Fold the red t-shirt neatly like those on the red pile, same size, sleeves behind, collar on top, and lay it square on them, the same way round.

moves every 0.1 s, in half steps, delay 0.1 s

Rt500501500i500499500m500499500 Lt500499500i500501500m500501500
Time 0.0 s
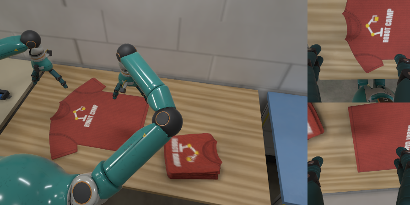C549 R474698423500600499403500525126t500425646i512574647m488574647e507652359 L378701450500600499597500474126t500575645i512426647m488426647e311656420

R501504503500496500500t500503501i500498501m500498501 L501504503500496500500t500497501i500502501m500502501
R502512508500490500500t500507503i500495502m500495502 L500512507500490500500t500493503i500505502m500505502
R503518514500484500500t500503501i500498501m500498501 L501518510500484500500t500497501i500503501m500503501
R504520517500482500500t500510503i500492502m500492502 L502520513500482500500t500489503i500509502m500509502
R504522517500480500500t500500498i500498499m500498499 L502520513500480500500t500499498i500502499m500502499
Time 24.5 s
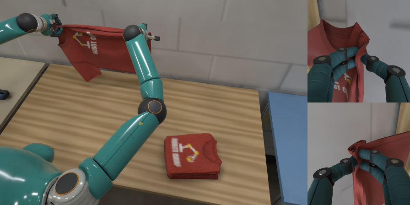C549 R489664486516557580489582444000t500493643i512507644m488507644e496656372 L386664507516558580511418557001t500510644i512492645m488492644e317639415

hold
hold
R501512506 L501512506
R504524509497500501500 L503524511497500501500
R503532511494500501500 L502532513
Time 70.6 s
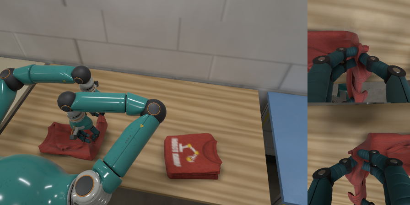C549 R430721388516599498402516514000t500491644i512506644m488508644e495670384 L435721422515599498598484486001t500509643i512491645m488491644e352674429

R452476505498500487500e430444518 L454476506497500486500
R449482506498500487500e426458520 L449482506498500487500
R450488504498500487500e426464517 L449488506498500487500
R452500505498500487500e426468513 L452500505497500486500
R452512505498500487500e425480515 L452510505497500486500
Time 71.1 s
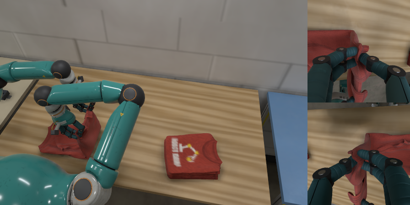C549 R417715390527596496405527513000t500491644i512505644m488507644e476657389 L422716423526596496595473486001t500509643i512491645m488491644e334674431

R454522506498500487500e426498520 L452522505497500489500t500477487
R454526506498500487500e428506521 L454526506497502489500
R456530506499500490500 L458528507497502489500
R460530503498500492500 L459530505499500490500
R465530504500500493500 L462532505498500492500
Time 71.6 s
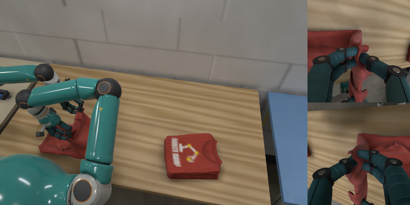C549 R405721391538592494409539513000t500491644i512505644m488507644e456656394 L410721425537593494592462487001t500509643i512491645m488491644e315681430

R466532505500500493500 L465532504498500492500
R466534505500500493500 L466534505498500492500i500518491
R466536505500500493500 L466534505497500493500
R467534503500500493500 L466534505499500494500
R470532503499500494500 L469534504500500493500
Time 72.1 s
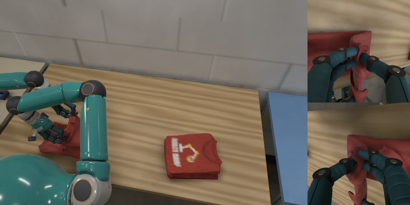C549 R395730393545589494412545512000t500491644i512505644m488507644e442662397 L400730426544589493588455487001t500509643i512491644m488491644e300688425

R470532503499500494500 L470532503500500493500
R469530504500500493500 L470530503500500493500i500518492
R472528504500500493500 L471528505499500494500
R472528504499500494500e457514494 L472528504499500494500
R473526502500500496500e460502489 L474526505499500494500m500517492
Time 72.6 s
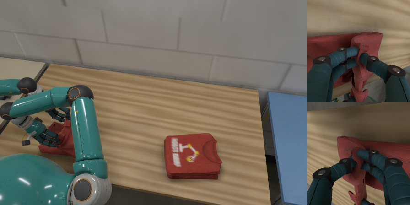C549 R387738394551586493415551512000t500491644i512505644m488507644e429668398 L392738427550586492585450488001t500510644i512492645m488491644e289692420

R475524503500500496500e455498486 L474526505499500494500t500476486
R476524504500500496500e456504487 L475524503499500494500
R476524504499500497500 L476524501499500494500
R477522502499500497500 L477522502
R480520502500500496500 L479518503500500496500
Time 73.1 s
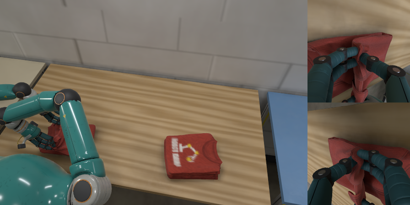C549 R380745394555583492417555512000t500491644i512505644m488507644e418670395 L385745428554583492583445488001t500510644i512492645m488492644e281694413

R480520502499500494500 L480520502
R480518502 L482518503499500497500
R483516501499500497500 L482516503498500496500
R486514500 L485514502
R490510501501500498500 L492510502501500498500
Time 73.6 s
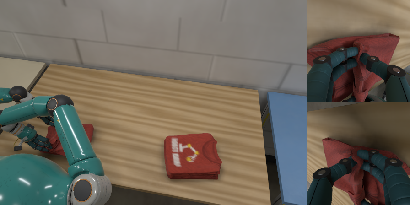C549 R375750395558581491420558511000t500491644i512505644m488507644e411676393 L380750429557581491581442489001t500510644i512492645m488492644e276694409

L497504501
hold
hold
hold
R499506502499500497500 L499506502499500494500
R496512502498500492500 L495512504498500492500
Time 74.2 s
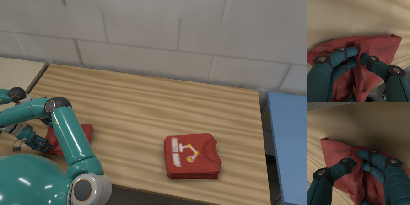C549 R374751395558581491420559512000t500491644i512505644m488507644e409678392 L379751429558581491580442489001t500510644i512492645m488492644e275694408

R494512501499500490500 L493512503498500492500
R497510501499500490500 L497508501500500493500
R497504501t500517491i500491496m500489496 L498504499499500494500t500483491i500512495m500511496
R497498501t500503498i500502500m500499500 L497500501t500497498i500500499m500500501
R494492501501500503500t500485501i500518502m500516502 L494494501501500503500t500515502i500484502m500484503
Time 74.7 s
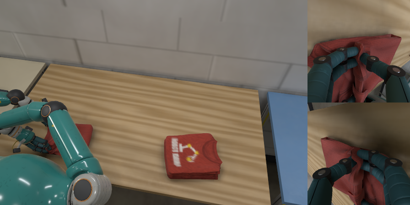C549 R373753395564576490424565511000t500491644i512505644m488507644e404682390 L378753429563577490576436489001t500510644i512492645m488492644e273695406

R492490502502500508500t500492501i500511502m500509502 L492492502502500508500t500509502i500491502m500492502
R487490502502500515500t500484501i500518502m500517501 L487490502502500515500t500518502i500484502m500484501
R482490503503500521500t500486501i500514501m500514501 L483490501503500521500t500513500i500488500m500487500
R479486503503500525500t500489500m500511500e525472509 L480486502504500524500t500510500i500490500m500490500
R482480503502500527500i500505500 L482480503503500525500t500504500
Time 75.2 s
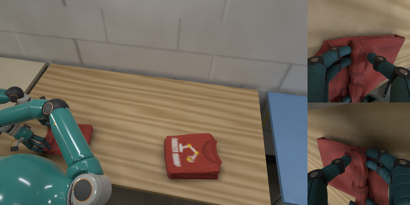C549 R370751396555583492418556512031t500475645i512524647m488524647e407679392 L375751430555583492582444488033t500526646i512476647m488476647e274693406

R489472503504500528500t500499500 L489472503503500530500t500501500
R497466501504500531500 L497466501503500533500
R508460498505500534500 L510460499506500532500
R517460496504500531500 L517462499505500529500
R515474498503500518500 L514476500503500518500
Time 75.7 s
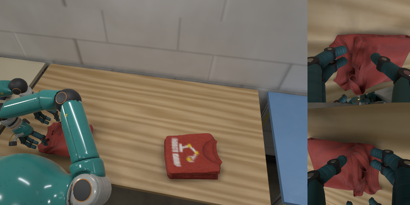C549 R367744396530595496406531513042t500470645i512529647m488529646e421669396 L372744430531595495594469487042t500530646i512471647m488471647e282689414

L504492500500500507500
hold
R497502501498500499500 L498500499
R500500500
hold
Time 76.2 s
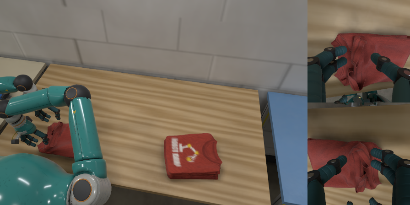C549 R369740396522597497404523514042t500470645i512529647m488529646e428667397 L374741430522597496596477486042t500530646i512471647m488471647e287688418

hold
R515498498501500503500e522486499 L515498498501500506500
R531494496502500508500e547484504 L531494496502500508500e544494527
R545492495502500513500e567488506 L546492494503500511500
R552492492500500514500 L552492492503500514500
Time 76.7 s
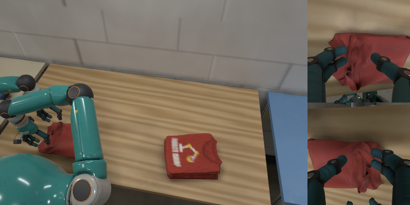C549 R372740396520598497403520514042t500470645i512529647m488529646e433665397 L377740429519598496597480486042t500530646i512471647m488471647e292688421

R557494491502500515500 L556494493502500515500
R562496491502500515500 L561496493502500515500
R566500492502500515500 L567500490502500515500
R569504491502500515500e600502487 L570504489502500515500
R570508489502500515500e600504480 L572508491504500517500
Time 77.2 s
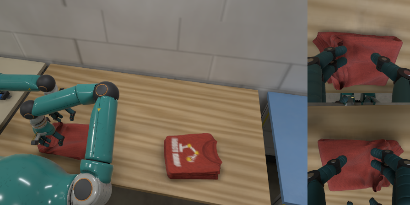C549 R388739394505600499401505514042t500470645i512529647m488529646e457664398 L393739427505600498599495485042t500530646i512471647m488471647e315688431

R570510489500500514500e600512475 L569512491504500517500
R566514492500500514500e593518471 L565514491503500514500
R559516492502500513500 L559516492503500511500
R550522491501500510500 L552522492501500510500
R544526494502500508500 L544526494502500508500
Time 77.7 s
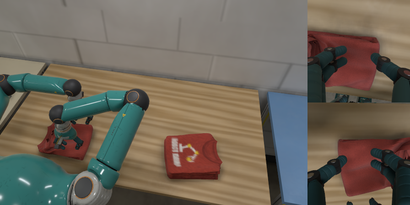C549 R406742391491600501401491514042t500470645i512529647m488529646e483667391 L410742425491600500599509485042t500530646i512471647m488471647e341687433

R537528497500500507500 L536528494503500507500
R528526496500500507500 L528526496501500506500
R515516498 L515514498
hold
L500500500500500500500
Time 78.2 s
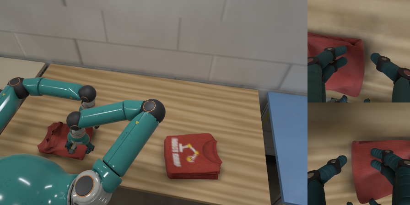C549 R414748390484599502402484514042t500470645i512529647m488529646e495673385 L419748423484599501598516486042t500530646i512471647m488471647e353690431

hold
hold
R500506500 L500508500
R499514502499500497500 L497514501501500498500
R499520502 L497520501499500497500
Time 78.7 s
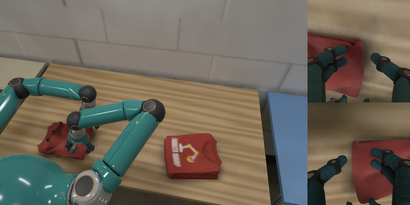C549 R414749390485599502402484514042t500470645i512529647m488529646e495674385 L419749423484599501598516486042t500530646i512471647m488471647e354690431

R497522501499500497500 L498522499499500497500
R498524499 L498524499499500497500
R500524500499500497500 L498524499499500497500
R499520502 L498520499499500497500
R499516502501500498500 L500516500
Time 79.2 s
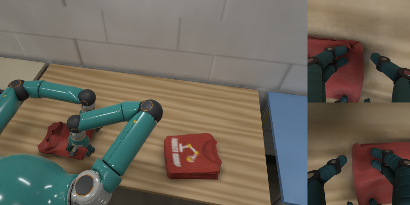C549 R414755390487599501402487514042t500470645i512529647m488529646e493677388 L419755423487599501598513486042t500530646i512471647m488471647e352694432

R500510500501500498500 L499510502
hold
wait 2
Ri500501500 L500502500
R500502500m500499500 L500504500
R500504500 Lm500499500
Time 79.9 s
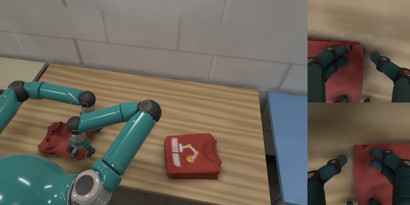C549 R414757390488599502402488514042t500470645i512529647m488529646e492678389 L419757423487599501598513486042t500530646i512471647m488471647e351695432

L500504500
Rm500499501
R499504502 L500504500i500501500
hold
L500504500
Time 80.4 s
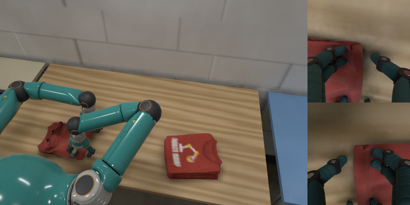C549 R414758390488599502402488514042t500470645i512529646m488529647e492679389 L418758423487599501598513486042t500530646i512470647m488471647e351696432

Rt500502500i500499500m500498500 L500504500t500498500i500502500m500502500
R500504500t500507499i500495499m500494499 Lt500492498i500506499m500506499
Rt500502500i500498500m500497500 L500504500t500496500i500503500m500502500
Rt500507498i500494499m500493498 Lt500491498i500508499m500507499
Rt500500501i500500501m500499500 L500504500t500500501i500501500m500500501
Rt500505499i500497499m500496499 Lt500495499i500505499m500505499
